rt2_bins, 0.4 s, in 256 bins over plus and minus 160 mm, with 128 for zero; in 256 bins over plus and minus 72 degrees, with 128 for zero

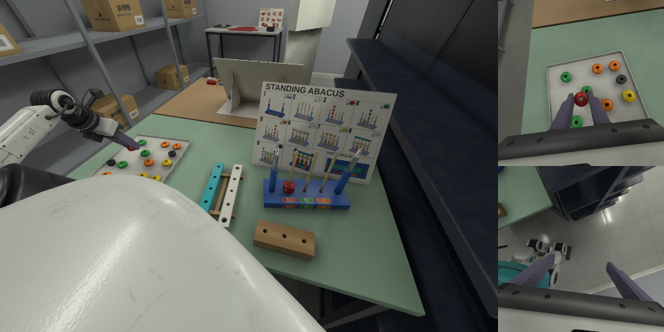R 250 -340 287, 0 0 -100, 0 -100 0, 128. L 191 766 70, 42 27 -87, 52 -85 -1, 34. Base. Head 46 44. Camera 127 59 493, 50 52 -69, 72 -70 0

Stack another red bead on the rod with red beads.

0 128 128 128 128 128 128 0 166 64 149 128 128 128 207 128 128 128 128 128
